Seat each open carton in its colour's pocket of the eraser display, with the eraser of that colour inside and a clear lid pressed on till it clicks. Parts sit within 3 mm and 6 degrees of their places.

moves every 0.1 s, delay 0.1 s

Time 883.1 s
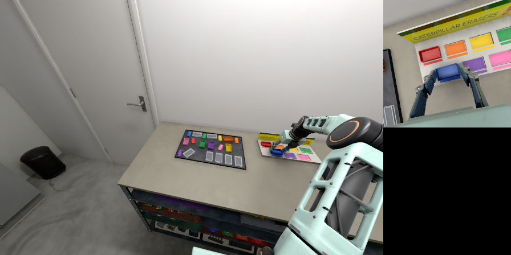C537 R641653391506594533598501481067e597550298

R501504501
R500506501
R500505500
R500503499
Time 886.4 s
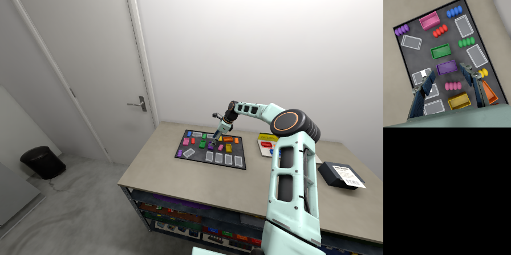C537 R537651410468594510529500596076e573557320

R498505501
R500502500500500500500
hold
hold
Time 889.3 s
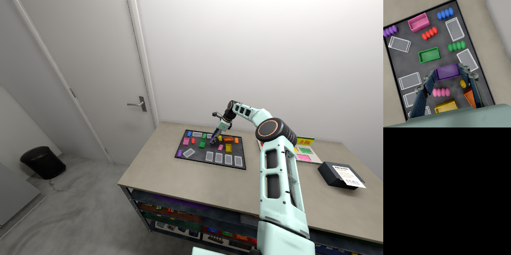C537 R541651419468594511531499595066e570565325

R539484489500513501500e526480480
R551489486500517500500e528477476
R558494484500520500500e528478474
R563498483499522500500e527483474
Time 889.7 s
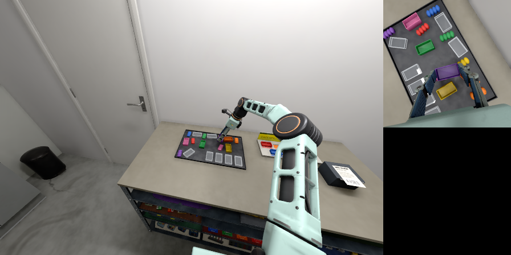C537 R559645415470594518550499587066e582556315

R565501483499523501500
R563501483500522500500
R564500483500522500500
R565500482500522500500
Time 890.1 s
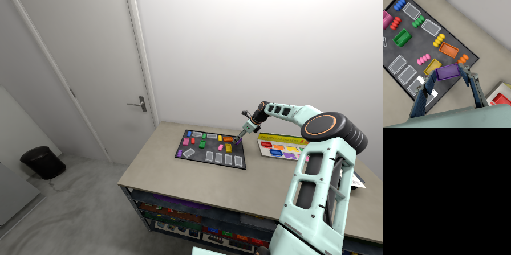C537 R587645407478594527576500565066e591550305

R565501483499522500500
R564500483499523500500
R564500483500522500500
R566500482500523500500
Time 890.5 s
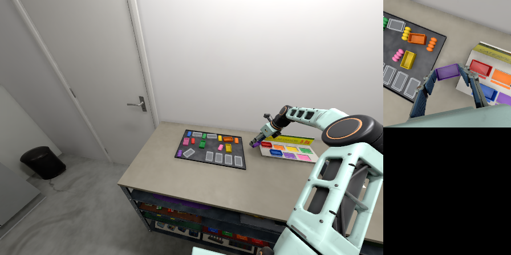C537 R615645399487594532593501536066e597549298

R565501482500523500500
R563500483500522499500
R561503483499521499500
R557506485499520500500
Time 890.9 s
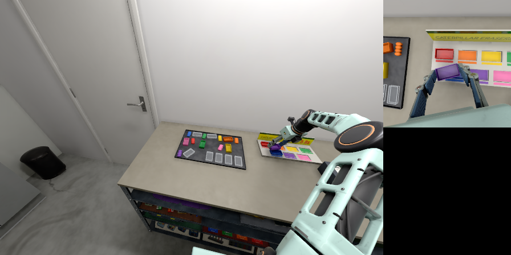C537 R643645392498594535600501503066e602553295

R545509488500516500500
R533512491500512499500
R518513495500506499500
R508512499500503499500
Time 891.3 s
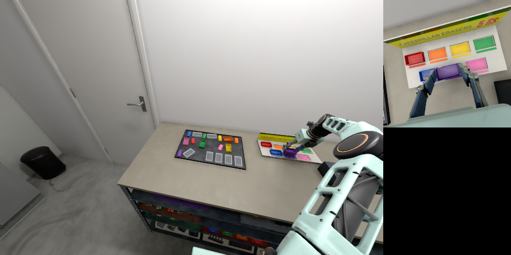C537 R660650387505594534598501482066e605560296

R502510500
R500506500
R500504500
hold
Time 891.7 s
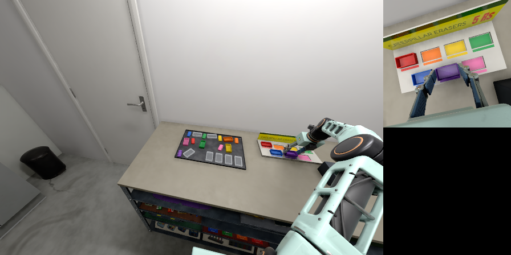C537 R661653387506594534598501480066e605561297

hold
hold
R499501501500499500500
R499503501500498500500
R499505501
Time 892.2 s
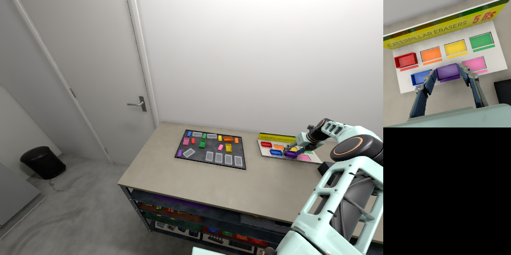C537 R661654387506594534598500482066e606562297

R500505500
hold
hold
hold
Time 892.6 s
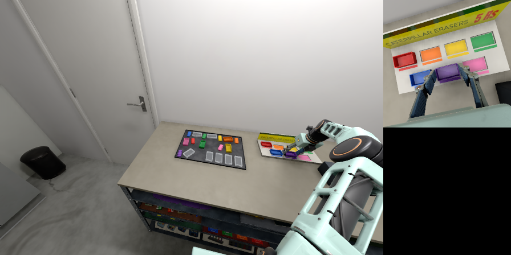C537 R661655387506594534598500482066e606562297

hold
R500499499
R500498497500501500500
hold
R500499498500501500500
hold
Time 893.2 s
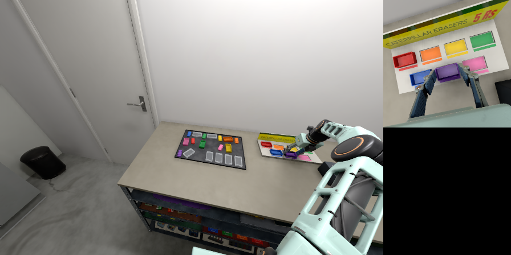C537 R661655386506594534598500481067e606561296

hold
hold
R500499500
R500498501
R500500501
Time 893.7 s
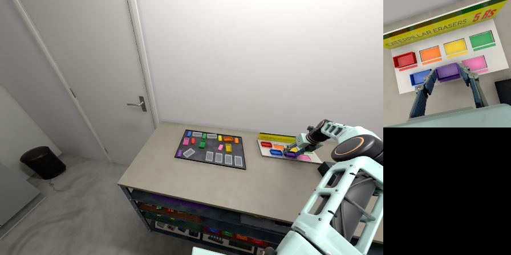C537 R661655386506594534598500480067e606561296

R500503501501500500504
hold
R500501500
hold
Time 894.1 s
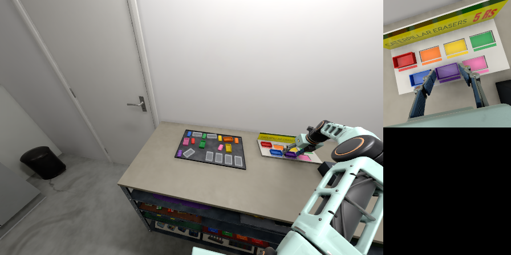C537 R661656387506594535598501480071e606561296

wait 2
R500496500
R500491500
R500485500
R499482500
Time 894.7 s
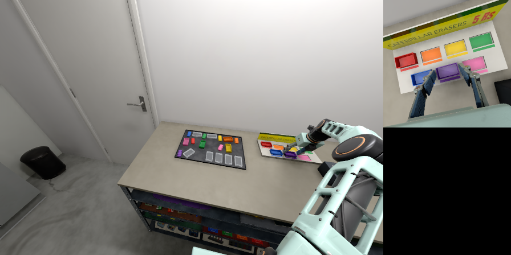C537 R661652387506594535598501480071e605560296

R495482501500498500500
R488485502500496500505e498490495
R476491504500493500500
R463496507501490500500
